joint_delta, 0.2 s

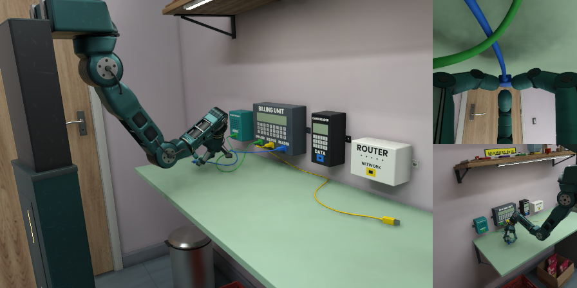R joints 4 25 93 32 -95 -159, 494 117 40, -32 60 -73, -94 -9 34, 14, tips 0 -17 136, 16 9 136, -9 5 132. Torso joints 661. Base. Camera -344 -996 420, 64 74 -22, 75 -66 -6

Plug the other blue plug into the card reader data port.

R521477571495469539486t500504497i494496496m499501500 B500500500
